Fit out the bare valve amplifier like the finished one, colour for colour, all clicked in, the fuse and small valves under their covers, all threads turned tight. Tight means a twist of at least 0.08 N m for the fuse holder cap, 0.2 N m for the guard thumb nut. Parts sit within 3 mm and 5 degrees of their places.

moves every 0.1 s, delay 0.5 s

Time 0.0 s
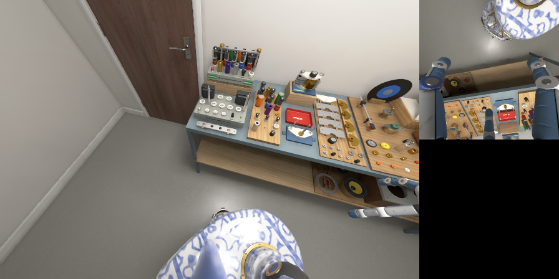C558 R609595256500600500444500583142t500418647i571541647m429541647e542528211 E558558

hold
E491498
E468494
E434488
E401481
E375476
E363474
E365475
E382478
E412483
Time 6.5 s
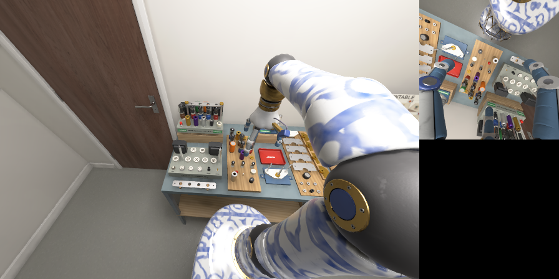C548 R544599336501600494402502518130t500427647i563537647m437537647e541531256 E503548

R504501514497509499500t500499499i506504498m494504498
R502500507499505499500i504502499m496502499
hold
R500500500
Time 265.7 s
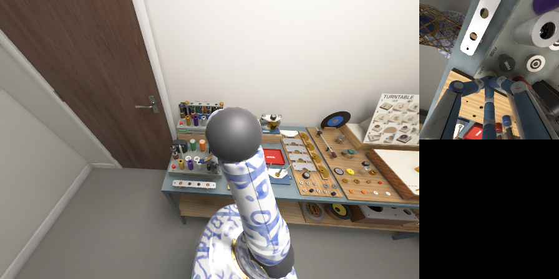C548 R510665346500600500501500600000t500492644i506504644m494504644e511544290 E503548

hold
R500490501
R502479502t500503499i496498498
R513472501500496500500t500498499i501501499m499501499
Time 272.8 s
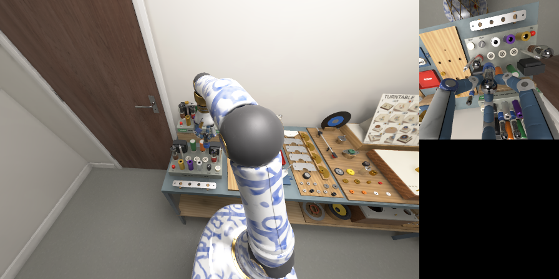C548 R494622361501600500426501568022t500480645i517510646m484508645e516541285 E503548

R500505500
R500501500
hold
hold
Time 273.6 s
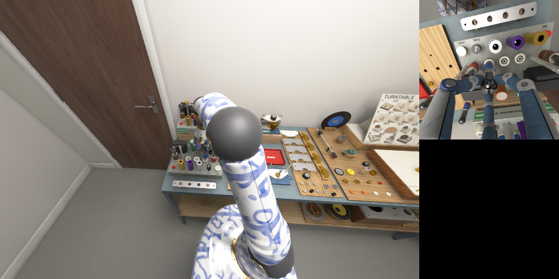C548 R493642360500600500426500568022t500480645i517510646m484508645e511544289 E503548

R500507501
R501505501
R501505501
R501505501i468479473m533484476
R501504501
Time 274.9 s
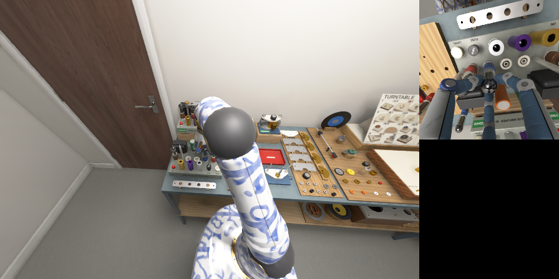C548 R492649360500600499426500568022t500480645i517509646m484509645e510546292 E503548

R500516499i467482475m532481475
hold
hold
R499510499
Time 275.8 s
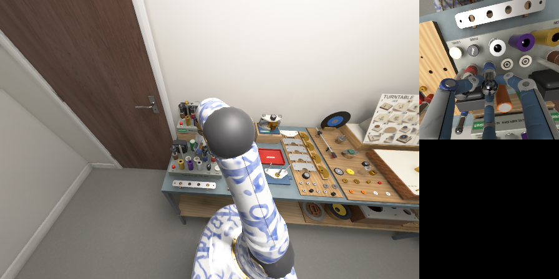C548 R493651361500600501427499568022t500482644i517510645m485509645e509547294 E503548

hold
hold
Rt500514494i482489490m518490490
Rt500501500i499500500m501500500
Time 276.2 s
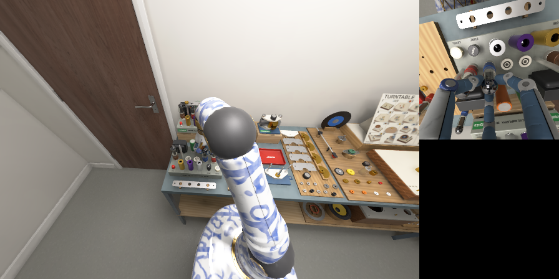C548 R493650360500600500426500568022t500481645i517510645m485509645e510547292 E503548

Rt500499500i501500500m499500500
Rt500499499i501501499m499500499
Rt500498499i501500499m499500499
hold
Ri501500500
R500500500t500501500
hold
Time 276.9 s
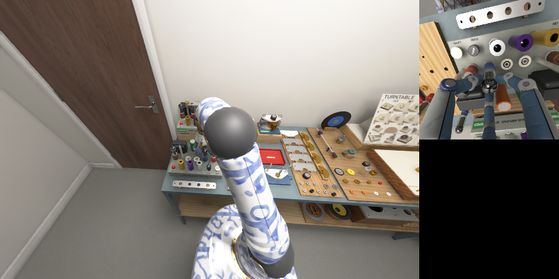C548 R493650360500600500426500568026t500479646i519511646m483510646e510546292 E503548

Rm501500499
hold
Rm502500499
hold
R500494500
R500483500t500501500
R501474501t500499500i501501500m500501500
R503471503t500498500i502501500m497502500
R511476514500498500500t500496501i502502501m495502501
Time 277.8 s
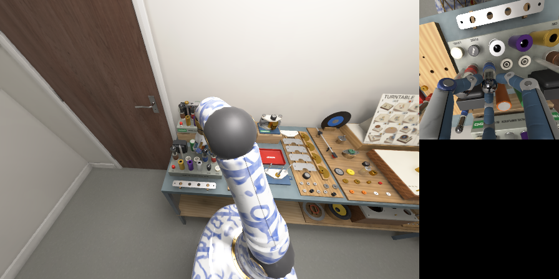C548 R493650360500600500427500568028t500478645i520511645m481511645e510546292 E503548

R523486529500496500500t500496501i502502501m495502501
R532495540500494500500i502501501e502514527
R536498543500493500500t500498501i502501501m498501501
R535499543500494500500t500498501
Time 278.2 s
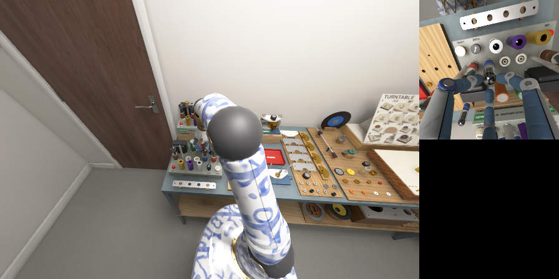C548 R493641361500600500426500568029t500478645i521512645m482511645e513544290 E503548

R536502544500494500500
R535507543501494500500
R535511542501494499500
R534514542501494499500
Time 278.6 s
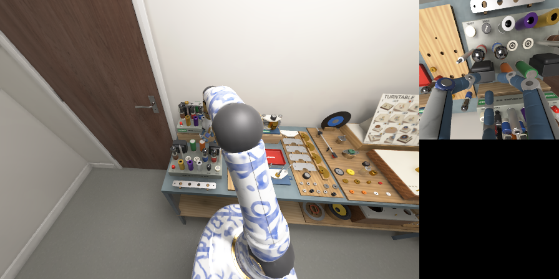C548 R503637373500600500422500563036t500474646i522513646m477513646e514547296 E503548

R533517542501494500500
R531520540501494500500
R529521536501495500500
R521522527501496500500
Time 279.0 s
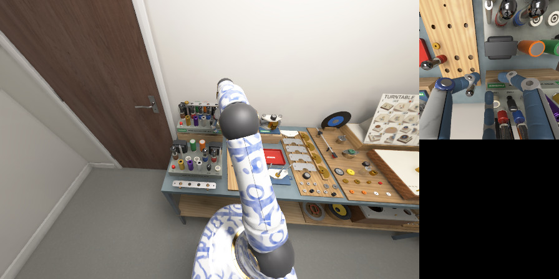C548 R517638392500600499417500556038t500473647i523514647m477514647e518556311 E503548

R512523515
R505518506
R501509502
hold
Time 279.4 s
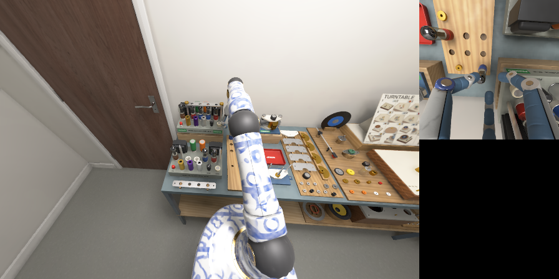C548 R531646409500600499412501548038t500473647i523514647m477514647e526573327 E503548

hold
R500500500
R500500500
hold
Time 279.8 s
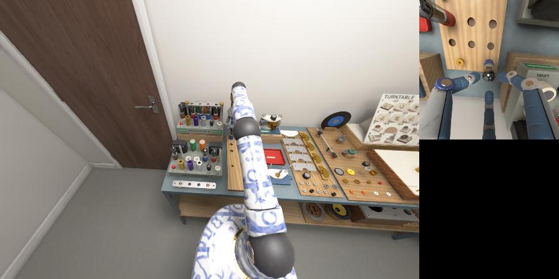C548 R535654415500600499411501546039t500473647i524514647m477514647e532587334 E503548

hold
R500509500
R500518501
R500521501
R501518500
R500511500
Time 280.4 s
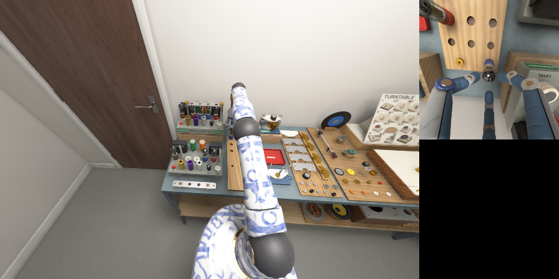C548 R535654415500600500411500546039t500473647i524514647m477514647e532587334 E503548

R500504500
hold
hold
Rt500503500i497498500m502499500
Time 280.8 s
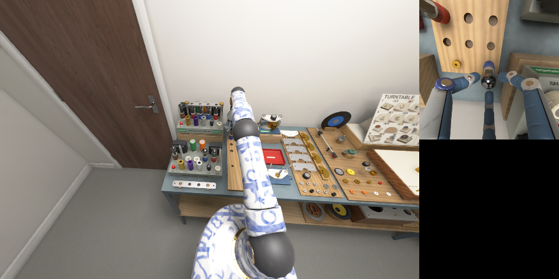C548 R535661416500600500411500546039t500473647i524514647m477514647e532589335 E503548

Rt500505500i495497500m504498500
Rt500505500
Rt500505500i495497500m504497500
Rt500505500i495497500m504497500
Rt500505500i498499500m504497500
Rt500500499i500500499m504498500
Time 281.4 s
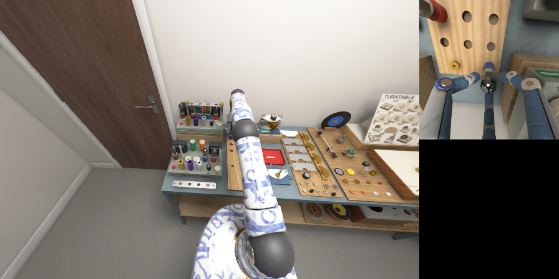C548 R535663416500600500411500546038t500473647i523513647m477514647e532589335 E503548

Rt500511495i485491492m513493493
Rt500521489i473484483m525486484
Rt500522489i472484482m525486483
Ri474484483m524486484
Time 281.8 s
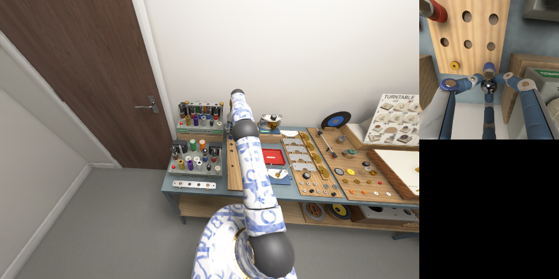C548 R535663416500600500411500546027t500479647i518511647m481511647e532589335 E503548

hold
hold
R500488500
R500476500
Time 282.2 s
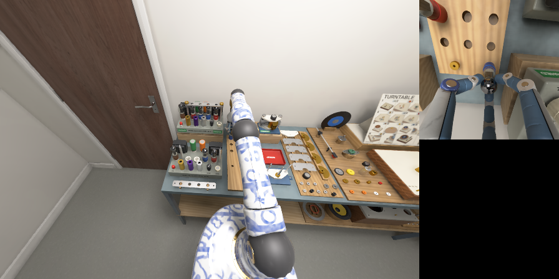C548 R535663416500600500411500546023t500480646i517510646m484510646e532589335 E503548

R500465499502500500500
R500457499503500500500
R497451497503500500500t500523488i474483482m525485483
R494450494503500500500t500525486i471481479m528483480e494476488
R484458484502503500500t500528484i468479475m531481476
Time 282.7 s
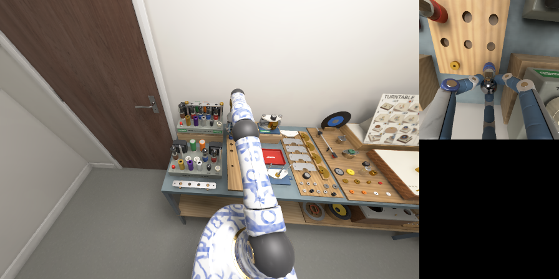C548 R535660416500600500411500546022t500480646i516510646m484510646e532588335 E503548

R473466474500505501500t500529482i467479473m532481474
R467471468499506500500
R466475467498506500500t500529483
R464478466498507500500
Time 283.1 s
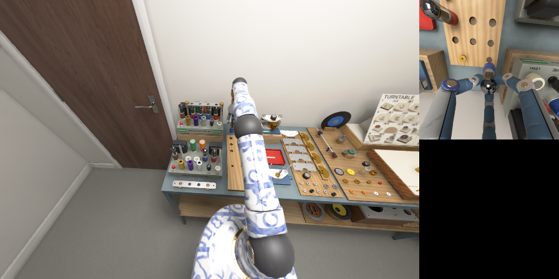C548 R535642415500600504411498546022t500480646i516510646m484510646e531578330 E503548

R464481466498507500500
R463485465498507500500
R462491464498506501500
R461497463499506501500
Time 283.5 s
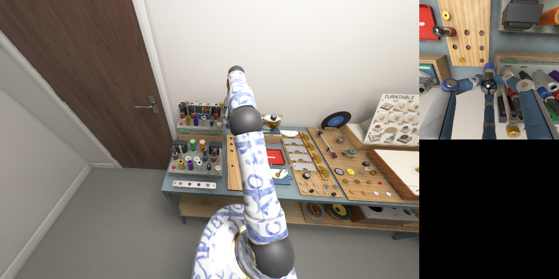C548 R525629406500600505414497551022t500481646i516510646m484510646e525566322 E503548

R461502463499507500500
R462507464498507500500e485489474
R462512465498507500500t500528483i468478473m531480475
R463515465498507501500
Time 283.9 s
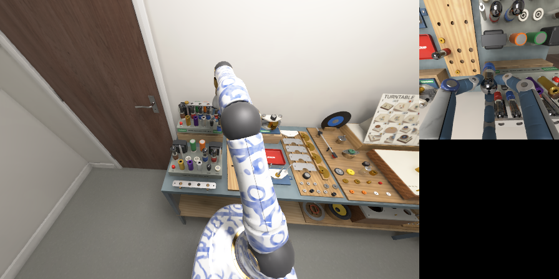C548 R510621391501600503420499559022t500481646i516510646m484510646e518554308 E503548

R466519467498506501500t500526485i470479477m528481478
R477527478499504500500t500528483i468478473m531480474
R488535489m531480475
R496534496
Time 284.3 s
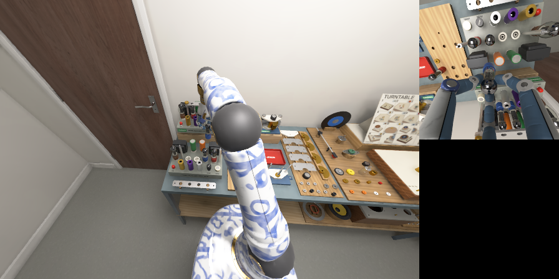C548 R494622375500600502426499567022t500481646i516510646m484510646e513547296 E503548

R499526498
R500514499
R500506500t500526485i470479477m528481478
Rt500521490i477482484m522485485
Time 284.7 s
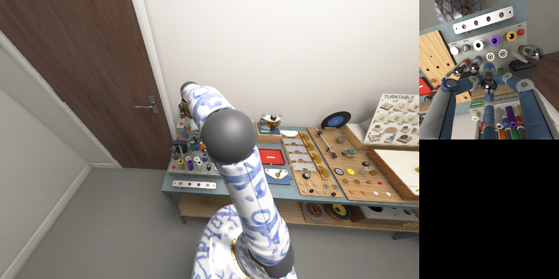C548 R481630362500600500432500573022t500481646i516510646m484509646e508545289 E503548

hold
Rt500521489
hold
hold
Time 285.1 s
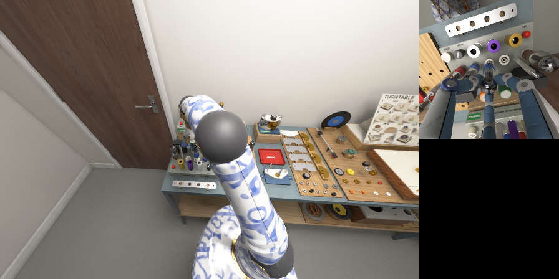C548 R480642361501600500432500573022t500481646i516510646m484509646e506547290 E503548

R500506499
R499512498
R500511499
R501507500
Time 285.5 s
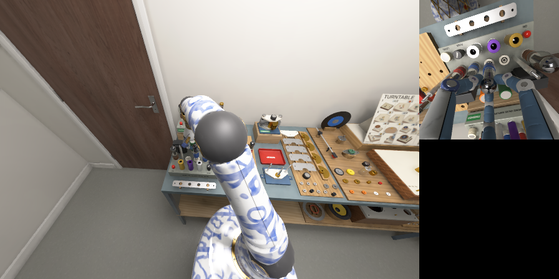C548 R480642361500600500432500573022t500480647i517509646m484509646e506547291 E503548

R501505501
R500505502
R500505501
R501504500m521484485
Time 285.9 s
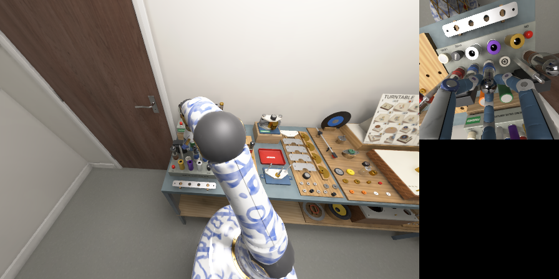C548 R480645360500600500432500573022t500480647i517509646m484509646e505548291 E503548

R501502500
R500501500
hold
hold
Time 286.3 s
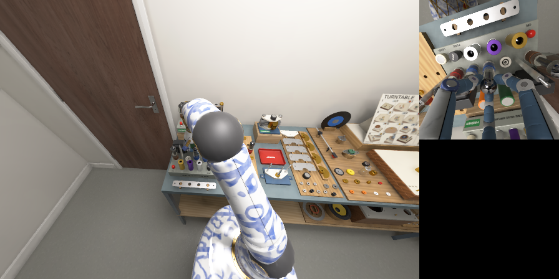C548 R480648361500600500432500573022t500480646i517509646m484509646e505549292 E503548

R500505500
R500511500
R500513500
R500515499t500524487i476481483m523484484
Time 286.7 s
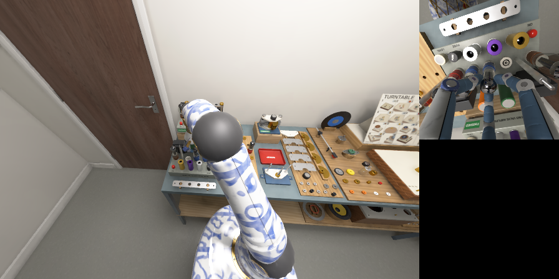C548 R480649361500600500432500573022t500480647i516509646m484509646e505549293 E503548

Rt500525486i470483479m528484480
R500513499t500527485i468481476m531482477
Rt500528484i466480474m532481475
hold
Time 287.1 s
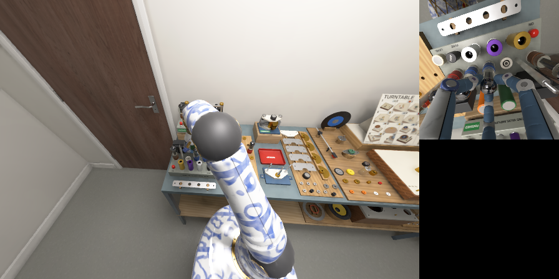C548 R480651361500600500432500573022t500480646i516509646m484509645e504550293 E503548

hold
R500509499
R500504499
R500500499
R500497499
R500497499
hold
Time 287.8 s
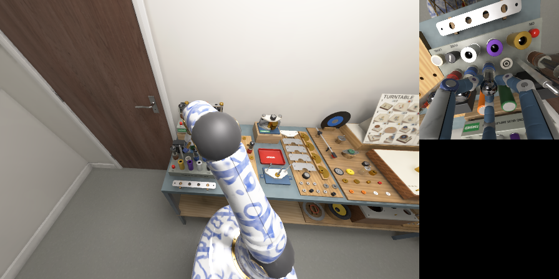C548 R480651361500600500432500573022t500481645i515510645m484510645e504550294 E503548

hold
Rt500515493i481488489m518489490
Rt500499500i499500500m501500500
Ri501500500m499500500
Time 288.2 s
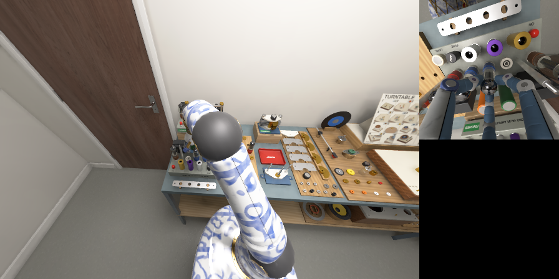C548 R480650361500600500432500573022t500481645i516510646m484510645e504550293 E503548

Rt500499500i501501500m499500500
Rt500499499i501500499m499500499
Rt500498499i502501499m499500499
Rt500497500m499500499
Rt500498500
Rt500500501m500500499
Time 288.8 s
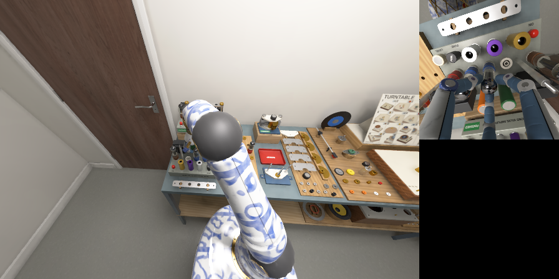C548 R480650361500600500432500573028t500478646i518512647m481512647e504550293 E503548

Rt500501500
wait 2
R500489500e500498495
R500479500e502495492
R501473500t500499501i502500501m499500501
R504473501t500497501i504501501m497501502
R519478506t500496501
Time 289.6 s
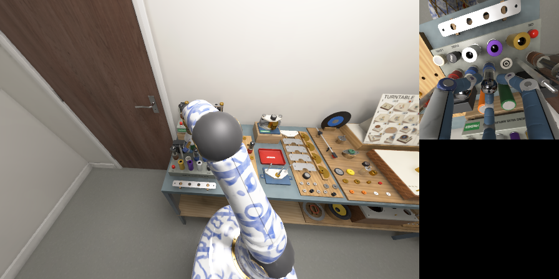C548 R480650361500600500432500573030t500477646i519513646m480512645e504549293 E503548

R537485510500499500500
R547489513500498500500m498501500
R550490514499497500500t500499500i501500500
R550491514500497500500
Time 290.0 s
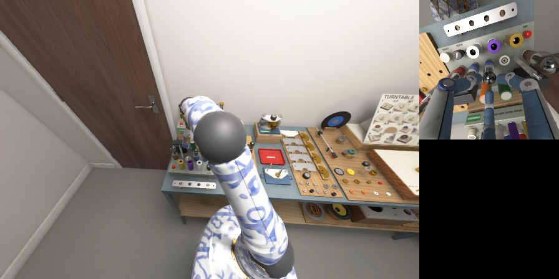C548 R480641361500600500432500573031t500477646i520513646m480512645e506548291 E503548

R551494514500497500500
R551498514
R550502514500498499500e510504513
R550507514500497499500
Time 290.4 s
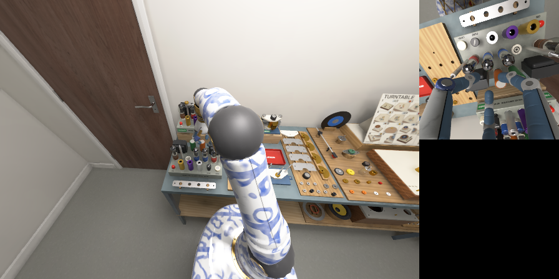C548 R495635365500600500430500572037t500473647i523514647m477513647e512545291 E503548

R550511513
R550516513500498500500
R547520513500498500500
R545522513500498499500
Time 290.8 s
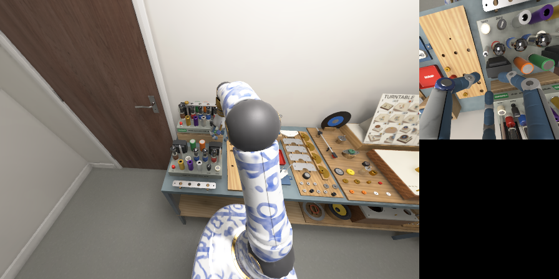C548 R516633372499600500428500569039t500473647i524514647m476514647e520544294 E503548

R545523513501498499500
R545523512501498499500
R542522511501498500500e516517521
R530520508500498500500
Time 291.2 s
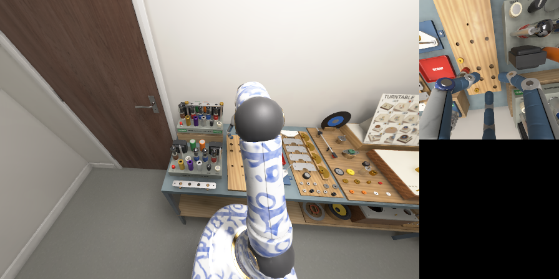C548 R537638378499600499425500566039t500473647i524514647m476514647e525547302 E503548

R518516505
R508510502
R503504501
R500501500
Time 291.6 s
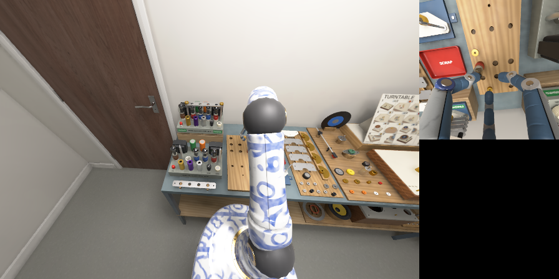C548 R558649384500600500423500564039t500473647i524514647m476514647e534555314 E503548

hold
hold
hold
R500509500
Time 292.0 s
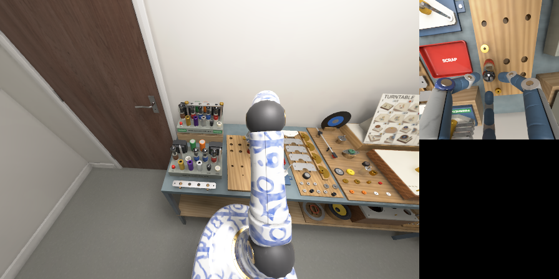C548 R563654386500600499422500563039t500473647i524514647m476514647e536558317 E503548

R500517500
R500521500
R500519499
R500511499
hold
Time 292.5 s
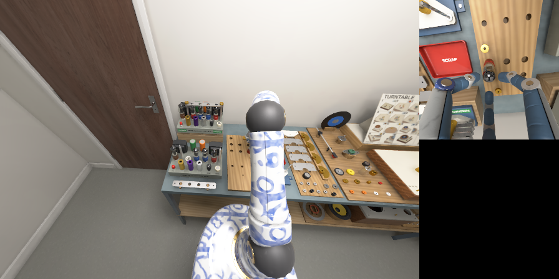C548 R563655386500600500422500563039t500473647i524514647m476514647e536559318 E503548

R500500500
hold
Rt500503500i497498500m502499500
Rt500505500i495497500m504498500
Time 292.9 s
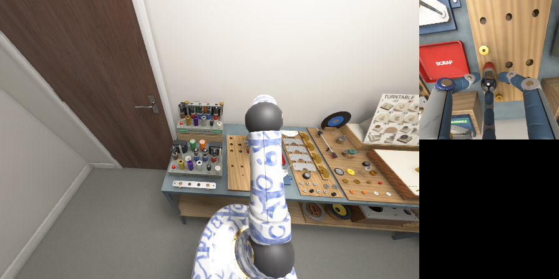C548 R563663386500600499422500563039t500473647i524514647m476514647e536561320 E503548

hold
Rt500505500i495497500m504497500
Rt500505500i495497500m504497500
Rt500505500i495497500m504497500
Rt500501500i498499500m501500500
Rt500511495i485491492m514492493
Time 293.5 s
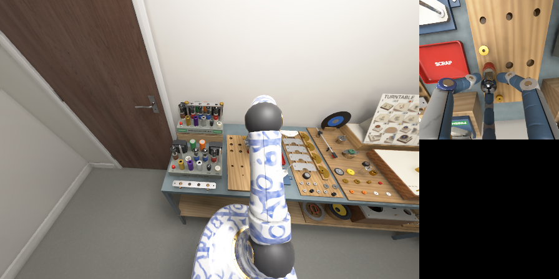C548 R563663386500600500422500563031t500477647i520511647m479512647e536561320 E503548

Rt500522488i473484481m527485482
Rt500529482i465479471m535480473
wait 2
R498489500m533482475
R494479499t500526484
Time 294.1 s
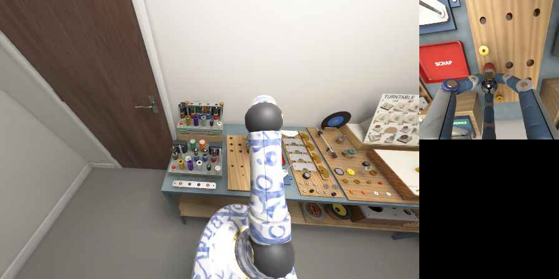C548 R563663386500600500422500563024t500480647i517510647m482510647e536561320 E503548

R482473495501499500500
R469472492
R461469491500499500500
R458468491
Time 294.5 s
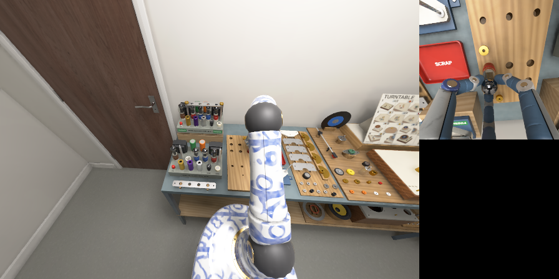C548 R563663386500600499422500563022t500482646i516510646m483509646e536562320 E503548

R457468490499499500500e481485478
R456468490
R456469490500499500500
R456469490500498500500
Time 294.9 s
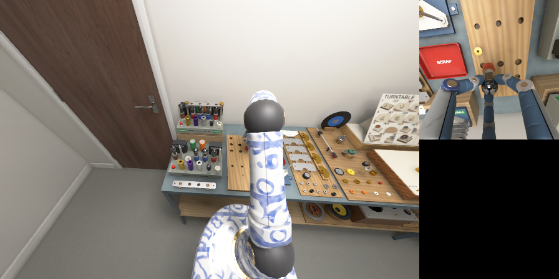C548 R554651383500600501422500562022t500482645i516510646m483509646e531553312 E503548

R455472489
R452475489499499501500m534483475
R451478489499499501500
R451481489500499500500
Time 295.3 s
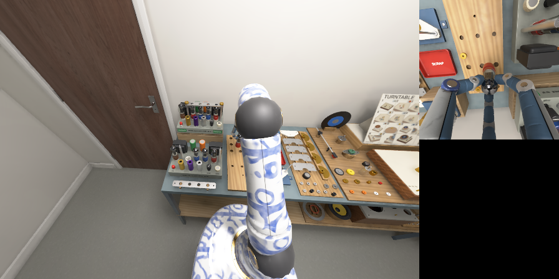C548 R536638379500600500421500561022t500482645i516510646m483509646e524547302 E503548

R450485489500498500500
R448487488
R448490488500499501500e482503494
R447493488500498501500
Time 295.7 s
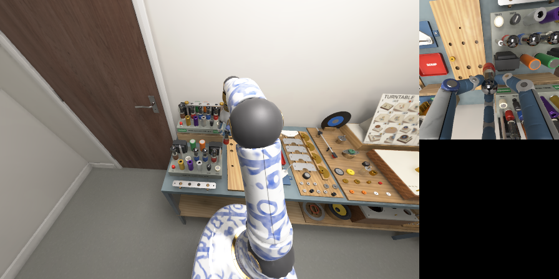C548 R519627374500600500420500560022t500482645i516510646m483509646e521544296 E503548

R447496488
R450501488
R459515490500499500500
R471529493t500526485i466478471
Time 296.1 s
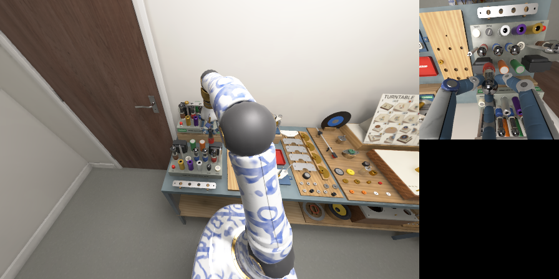C548 R495620368501600500419500558022t500482645i516510647m483510646e514544290 E503548

R485539497500499501500
R495542499
R500536500
R501526500
